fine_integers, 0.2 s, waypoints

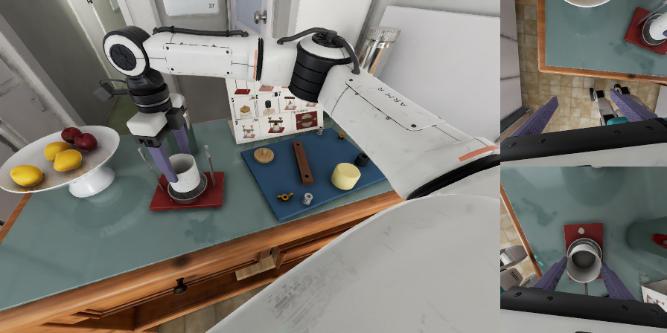R 518 -52 118, -1 0 -100, 78 -63 -1, 80. L 347 272 229, 0 0 -100, 0 -100 0, 128. Base. Head -31 46. Camera 139 -42 455, 59 -36 -72, -52 -86 0
51783,-5194,11784,-28329,-13480,202,7982,34690,27179,22903,-31415,-19,-14,12800,0,0,0,-5415,8045

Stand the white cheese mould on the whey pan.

51878,-5322,11540,-28347,-13473,107,7837,34675,27190,22896,-31419,-22,-8,12800,0,2,-2,-5413,8045
